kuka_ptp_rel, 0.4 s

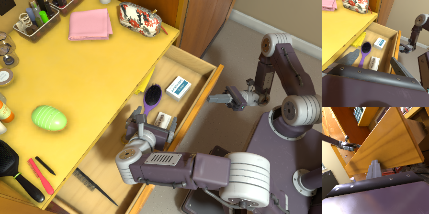R joints 53 84 129 77 99 -17, 353 -159 689, 71 66 25, 70 -66 -26, 0. L joints 18 25 97 57 75 61, 472 96 841, 18 -80 -58, -97 -23 0, 110. Torso joints 387. Camera 321 419 1584, 19 -43 -88, -86 -51 7

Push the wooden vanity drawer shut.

R: PTP_REL {A1 -17.70, A2 -2.00, A3 -8.63, A4 22.60, A5 10.87, A6 9.64}
